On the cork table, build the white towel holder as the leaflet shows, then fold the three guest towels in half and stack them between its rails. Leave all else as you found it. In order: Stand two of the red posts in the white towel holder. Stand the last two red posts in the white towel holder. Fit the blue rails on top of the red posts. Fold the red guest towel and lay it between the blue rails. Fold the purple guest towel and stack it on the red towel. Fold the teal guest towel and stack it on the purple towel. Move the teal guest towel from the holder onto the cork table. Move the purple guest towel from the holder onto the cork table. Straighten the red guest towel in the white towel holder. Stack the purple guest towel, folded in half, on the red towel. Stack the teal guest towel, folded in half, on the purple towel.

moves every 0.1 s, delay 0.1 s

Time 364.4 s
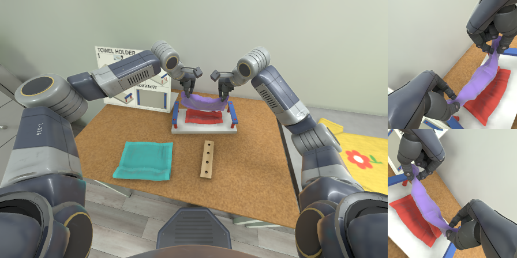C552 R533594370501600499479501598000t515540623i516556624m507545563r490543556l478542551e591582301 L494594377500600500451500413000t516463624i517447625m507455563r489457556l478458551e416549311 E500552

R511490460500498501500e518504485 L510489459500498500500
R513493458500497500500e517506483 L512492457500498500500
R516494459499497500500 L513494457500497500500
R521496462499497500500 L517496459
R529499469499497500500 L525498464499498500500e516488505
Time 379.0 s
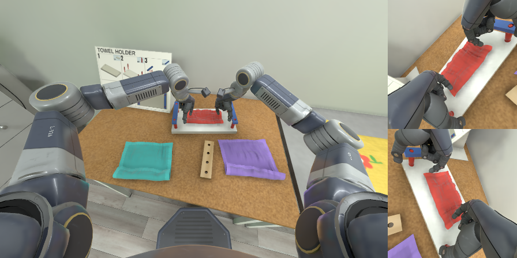C552 R536613359515596477450528582043t515507624i515586626m507544574r490540566l479539560e596576299 L492613357491596474469473409043t515493624i515414625m507456574r490460566l478461560e418555312 E500552

R522484468503503502500e526502475 L522484469503499499500e507488502
R534492471505505503500e532508463 L534492473505499498500e518491506
R543500475506505503500e530515456 L543499477506500498500e528496510
R546503479506505503500e525518453 L546503480507500498500e534499511
R545504480506506503500e520519450 L546504481507500498500e538501509
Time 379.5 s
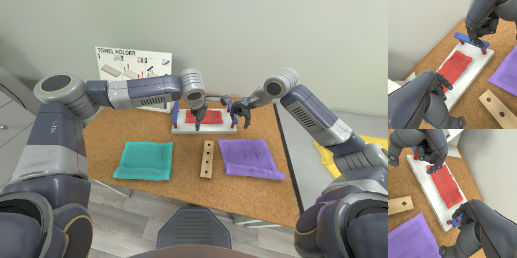C552 R552608345509598484454518587043t515507624i515586626m507544574r490540566l479539560e610580282 L509608343494598482469481407043t515493624i515414625m507456574r490460566l478461560e423550314 E500552

R545504479506506503500e515519449 L545504481506500498500e540501508
R544506479506506503500e510521446 L544507481507500497500e541503505
R543510480507506503500e502523447 L542510482508499497500e541505503
R536518484506506502500e495525452 L535518484507499498500e537510501
R527526487504504502500e489525462 L527526488505500498500e530515500
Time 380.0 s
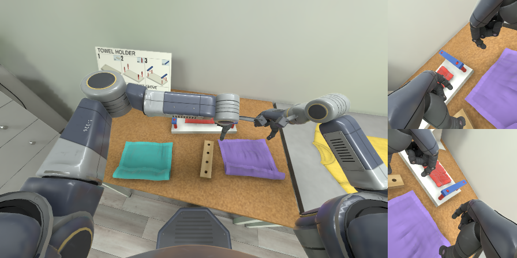C552 R576613335502600496464504593043t515507624i515586626m507544574r490540566l479539560e617592253 L533612334498600495470495405043t515493624i515414625m507456574r490460566l478461560e445550318 E500552

R516532492502502501500e487524471 L517533493e520518499
R508535496502502500500e485522480 L508535496502500499500e513520499
R503530498e487517486 L502529498e507517499
R500521498 L500521498e504513499
R499510498500500500500 L499511499501500499500e500505500
